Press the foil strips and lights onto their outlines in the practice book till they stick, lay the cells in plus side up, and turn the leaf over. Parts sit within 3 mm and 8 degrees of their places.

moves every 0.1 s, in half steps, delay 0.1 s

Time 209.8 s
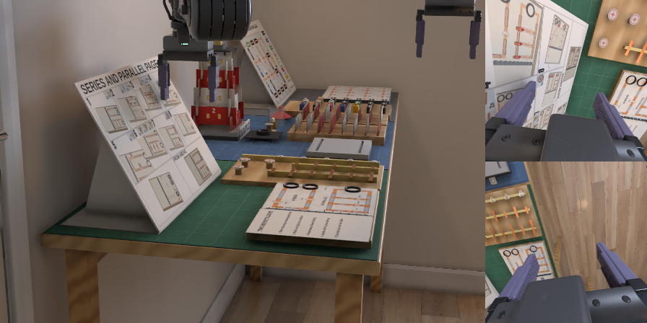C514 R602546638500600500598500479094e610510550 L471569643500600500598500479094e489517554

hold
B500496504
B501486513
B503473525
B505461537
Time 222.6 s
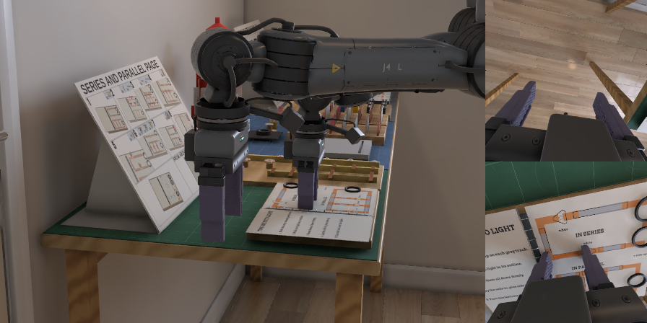C514 R531611597500600500521500598050e614532622 L493583484500600500520500598094e581531503

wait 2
R500496500
R502494510
R507496530504500498500
R508498540506500498500
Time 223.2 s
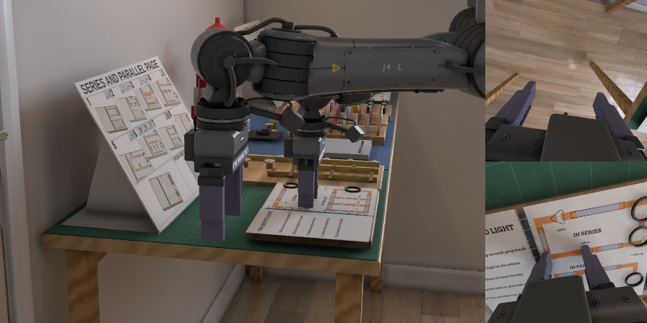C514 R531610599500600500521500598050e614532623 L493583484500600500520500598094e581531503

R507500534
R505502520502500500500
R502504508
R500504502
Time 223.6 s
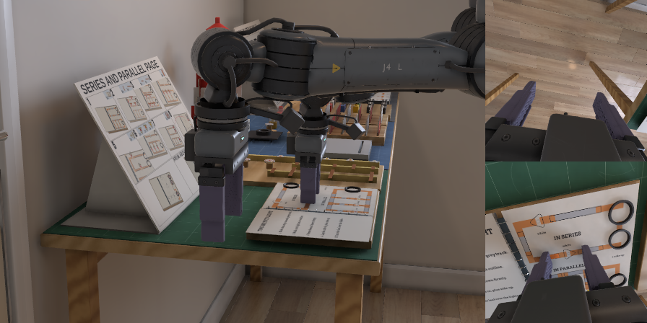C514 R532611605501600503521497598050e616532626 L493583484500600500520500598094e581531503

R500504500
R502504500
hold
hold
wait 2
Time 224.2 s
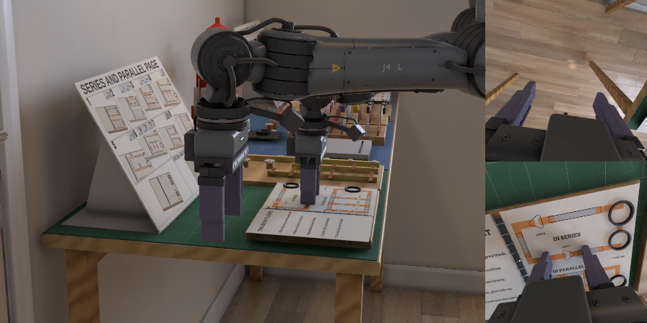C514 R532611605500600503521497598050e616532626 L493583484500600500520500598094e581531503

R502502500
hold
hold
R500500500
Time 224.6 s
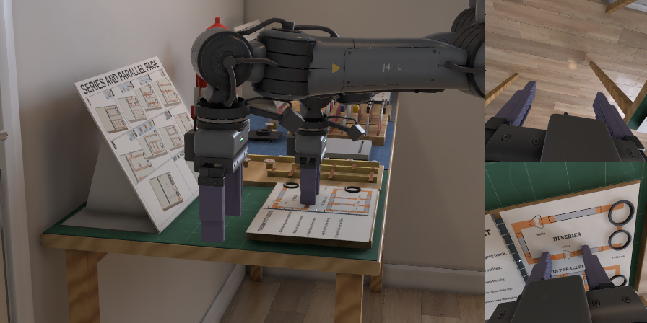C514 R532611605501600503521497598050e616532626 L493583484500600500520500598094e581531503

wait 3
R500498500
R500490500
R500484502
R501482516
R505482536
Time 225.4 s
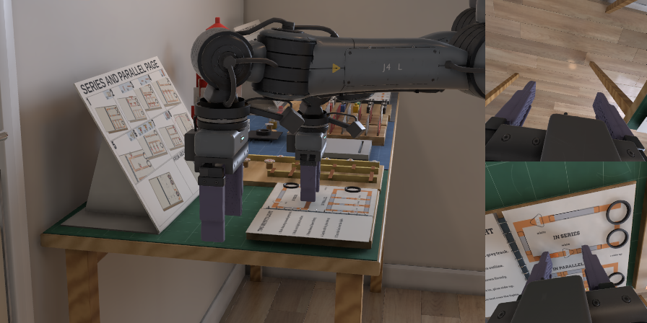C514 R532609605501600503521497598050e617532627 L493583484500600500520500598094e581531503

R509486564
R513490589498500500500
R514492601
R514494603498500500500
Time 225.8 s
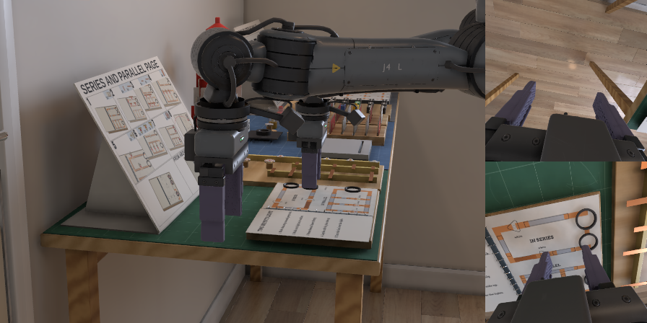C514 R534606619501600503521497598050e622533629 L493583484500600500520500598094e581531503

R514498601
R514500601
R514502601500500500500
R514504599498500500500
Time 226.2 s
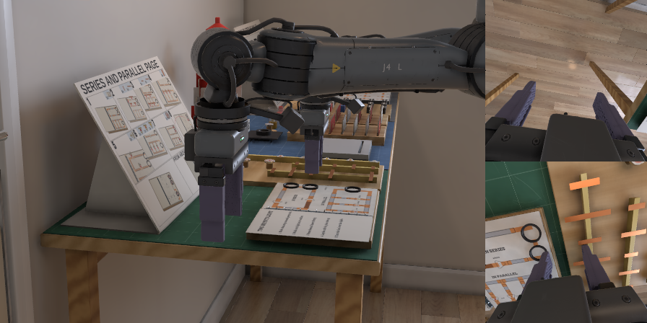C514 R537605641501600501521498598050e625533628 L493583484500600500520500598094e581531503

R512506595
R511508584
R508512562500500500500
R507516536
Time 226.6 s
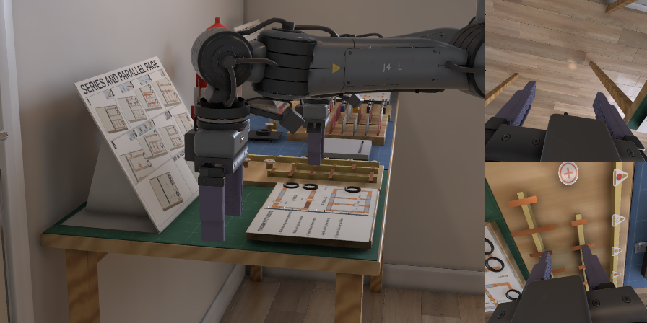C514 R540606662501600500521500598050e622533629 L493583484500600500520500598094e581531503

R503516516
R500516504
R500510502
R500504500
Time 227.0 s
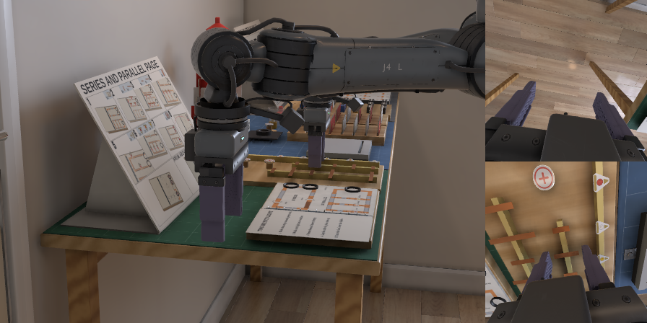C514 R541610667501600500521500598050e620533631 L493583484500600500520500598094e581531503

hold
hold
R500498500500500500488
hold
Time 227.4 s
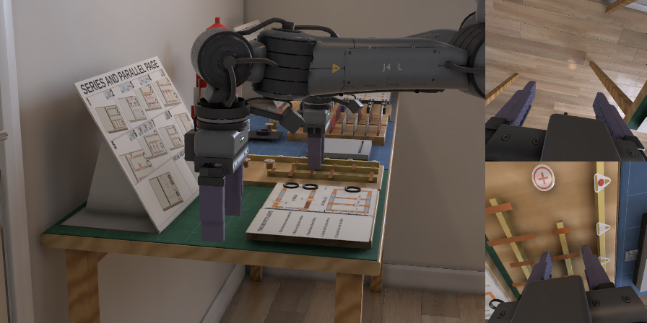C514 R541610667501600500521500598050e620532631 L493583484500600500520500598094e581531503

hold
hold
hold
hold
hold
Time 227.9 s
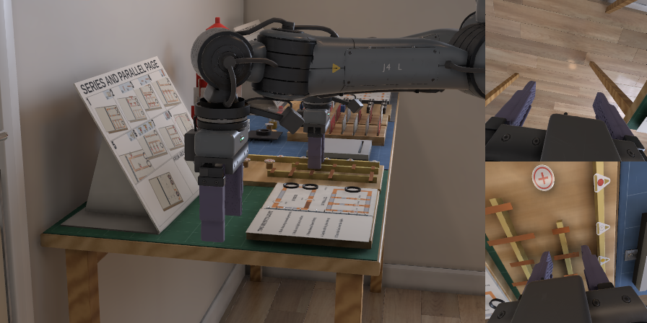C514 R541610667501600500521500598041e620532631 L493583484500600500520500598094e581531503

hold
hold
R500492500
R500484498
R499480484
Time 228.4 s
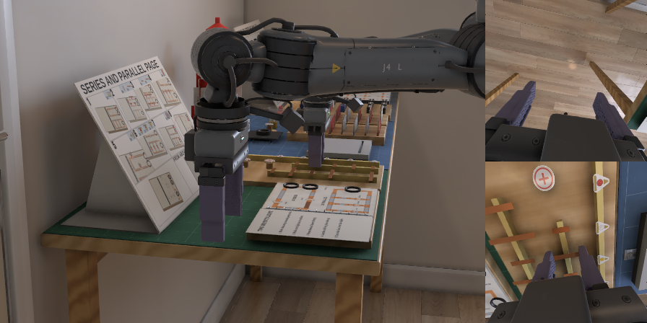C514 R541609667501600500521500598040e620533631 L493583484500600500520500598094e581531503

R495482464
R491486432
R488490405
R488496395
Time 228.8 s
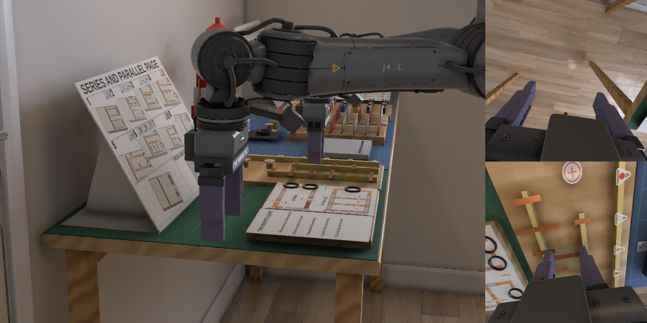C514 R539605656500600500521500598040e623533629 L493583484500600500520500598094e581531503

R488498395
R486500395
R486502395
R488506401
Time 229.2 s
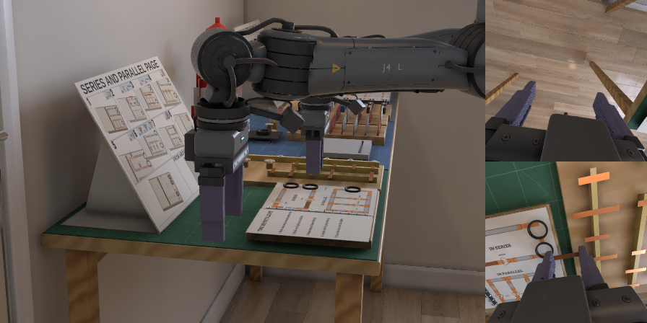C514 R537605633501600500521499598040e625533627 L493583484500600500520500598094e581531503

R489510412
R493512436
R494516462500500502500
R497518484
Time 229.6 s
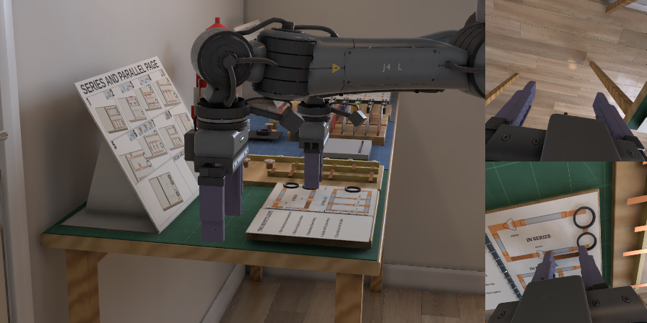C514 R535608616500600500521499598040e622533627 L493583484500600500520500598094e581531503

R500516496
hold
hold
R500500500
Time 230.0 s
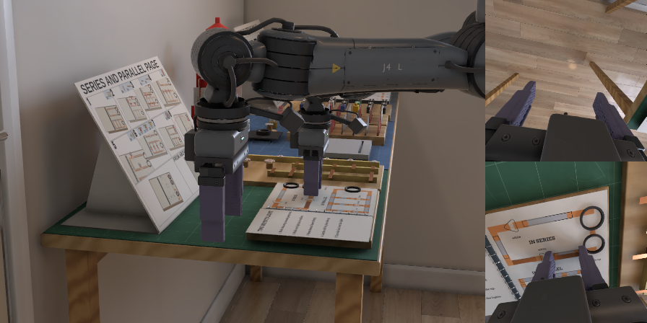C514 R534610615500600500521500598040e621533626 L493583484500600500520500598094e581531503

hold
R500500500500500500506
hold
hold
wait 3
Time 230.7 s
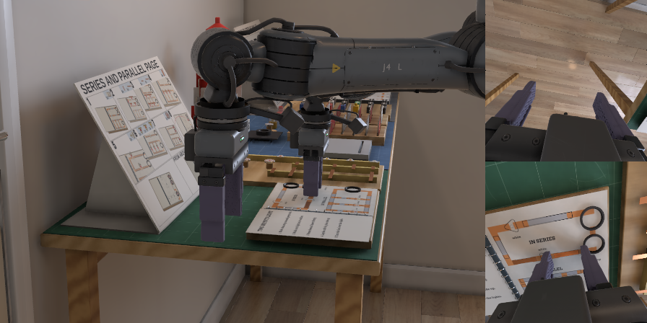C514 R534610614500600500521500598046e621533626 L493583484500600500520500598094e581531503

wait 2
R500498496498500500500
R497498480496500500500
R491500464496500500500
R491502464496500502500
R493502474496500502500
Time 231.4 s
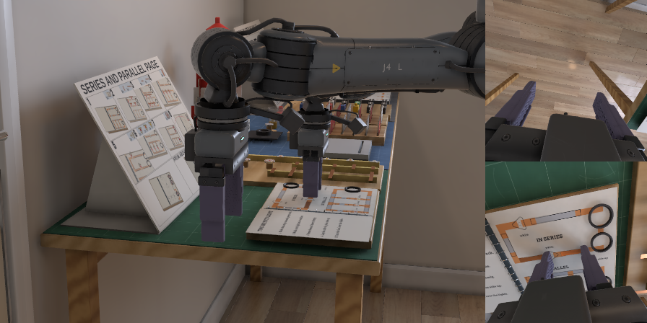C514 R534610610500600498521502598046e620533624 L493583484500600500520500598094e581531503

R498506488
R498506496
R500504500
R502504500
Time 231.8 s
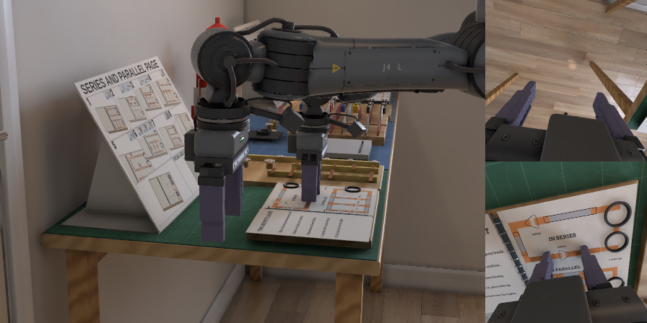C514 R533611607499600497521504598046e619532623 L493583484500600500520500598094e581531503

hold
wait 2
R500502500
hold
hold
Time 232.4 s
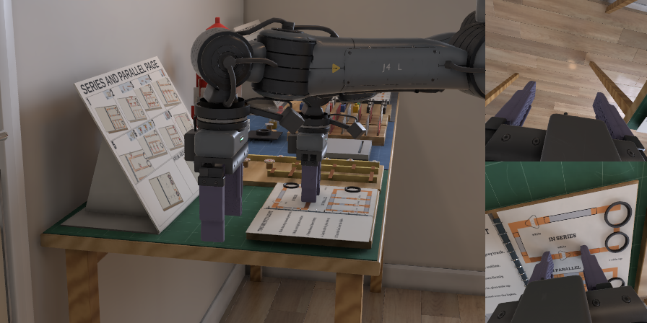C514 R533611607499600497521503598046e619532623 L493583484500600500520500598094e581531503

hold
hold
hold
R500500500
hold
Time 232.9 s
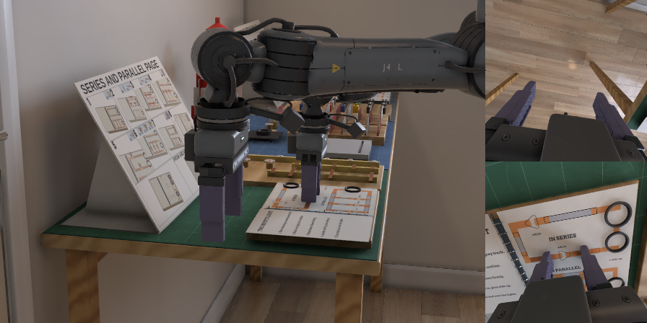C514 R533611607499600497521503598046e619532623 L493583484500600500520500598094e581531503

hold
hold
R500492500500500500504
R500484502
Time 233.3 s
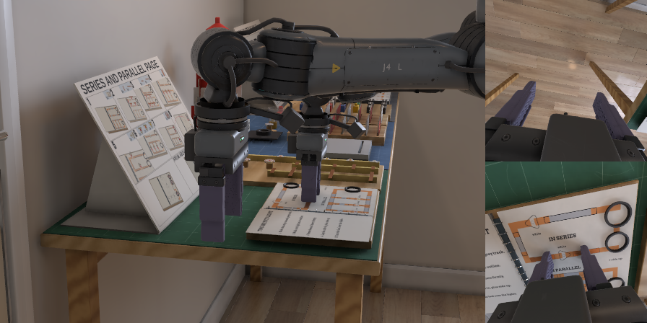C514 R533611607499600497521503598046e619532623 L493583484500600500520500598094e581531503

R495480516
R489480534
R480482561502500500500
R473488583
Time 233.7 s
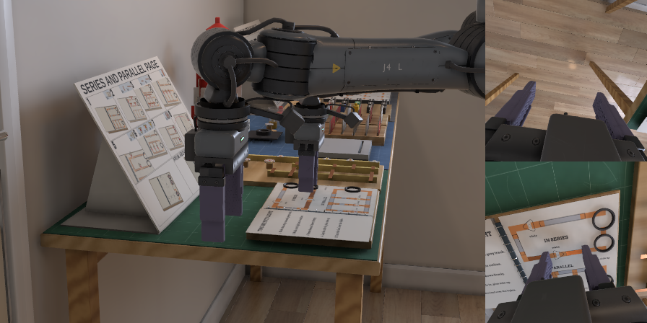C514 R531607612499600497521503598050e620532623 L493583484500600500520500598094e581531503

R468492593
R468496593502500498500
R468498593
R470502593502500500500
